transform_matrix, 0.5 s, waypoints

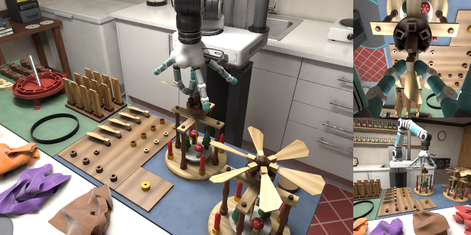R 534 219 1106, -7 -3 -100, 59 -81 -2, 155, tips 0 -124 123, 112 -36 129, 5 9 147, -72 99 125, -14 -5 150. Base. Camera 1142 616 1509, -66 -49 -57, -58 81 -2
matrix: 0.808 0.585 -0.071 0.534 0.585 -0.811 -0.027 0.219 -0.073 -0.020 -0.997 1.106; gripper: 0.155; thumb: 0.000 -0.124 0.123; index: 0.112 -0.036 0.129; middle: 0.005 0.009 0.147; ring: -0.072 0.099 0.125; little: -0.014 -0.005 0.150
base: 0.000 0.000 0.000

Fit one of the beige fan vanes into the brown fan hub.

matrix: 0.812 0.572 -0.114 0.535 0.574 -0.819 -0.021 0.219 -0.105 -0.049 -0.993 1.101; gripper: 0.142; thumb: 0.000 -0.125 0.123; index: 0.112 -0.036 0.130; middle: -0.003 0.001 0.141; ring: -0.073 0.099 0.125; little: -0.005 0.002 0.145
